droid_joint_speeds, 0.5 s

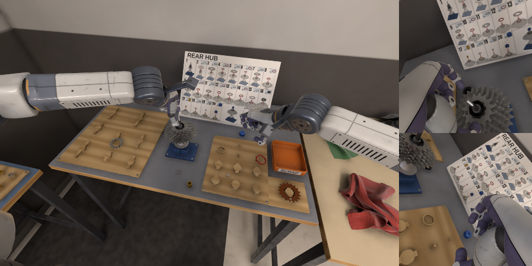R joints 78 40 -84 103 62 -48 27, 590 -50 149, 11 10 -99, 72 67 15, 26, tips 16 19 107, 16 75 107, 6 44 73, -10 40 65, -21 39 59. L joints 96 53 -100 113 54 -68 90, 585 200 183, 8 -18 -98, -96 -29 -2, 39, tips 16 -10 117, 15 -84 119, 6 -44 65, -10 -42 58, -22 -41 52. Torso joints 709. Base. Head 13 45. Camera 129 17 596, 68 16 -71, 23 -97 0

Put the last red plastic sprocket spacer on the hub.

[-0.28, 0.10, -0.01, 0.07, -0.71, -0.38, 0.90, 0.71, 0.000, 0.000, 0.000, 0.000, 0.000, 0.000, 0.000, 0.000, 0.000, 0.000, 0.000, 0.000, -0.002, 0.000, 0.000, 0.09, 0.82, -0.01, 0.13, 0.42, 0.88, -1.54, 0.57, -0.002, 0.002, 0.000, 0.000, 0.000, -0.002, 0.000, 0.000, 0.008, 0.000, 0.001, 0.010, 0.001, 0.002, 0.009, 0.003, 0.000, 0.000, 0.000, 0.00, 0.00]
